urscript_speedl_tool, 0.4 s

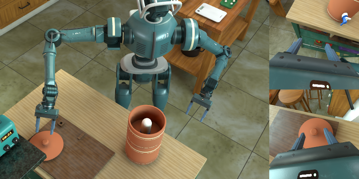R -355 1458 964, -10 71 -70, -99 -2 12, 65. L 455 1488 1127, -40 67 -63, -85 -1 53, 80. Base. Camera 1571, 6 75 66, 100 -8 0

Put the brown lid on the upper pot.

speedl(in_tool([-0.042, -0.017, 0.116, 0.00, 0.00, 0.00]), a=5) # right
rq_move(105) # right
speedl(in_tool([0.000, 0.000, 0.000, 0.00, 0.00, 0.00]), a=5) # left
rq_move(70) # left
set_base([0.000, 0.000, 0.000])
